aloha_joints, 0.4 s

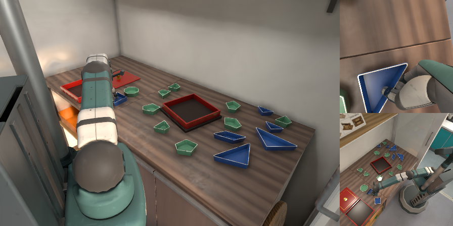R joints -86 71 40 58 -158, 143 744 24, 28 69 -67, -34 -58 -74, 0, tips 35 50 120, 21 49 122, 5 41 64. Torso joints 543. Base. Camera 97 -377 640, 27 79 -56, 95 -32 1
[-1.496, 1.231, 0.701, 1.011, -2.757, 0.00, 0.035, 0.050, 0.120, 0.021, 0.049, 0.122, 0.005, 0.041, 0.064, 0.543, 0.000, 0.000, 0.000]

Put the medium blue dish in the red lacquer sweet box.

[-1.494, 1.189, 0.708, 1.046, -2.759, 0.00, 0.026, 0.058, 0.118, 0.021, 0.043, 0.120, 0.005, 0.041, 0.064, 0.543, 0.000, 0.000, 0.000]
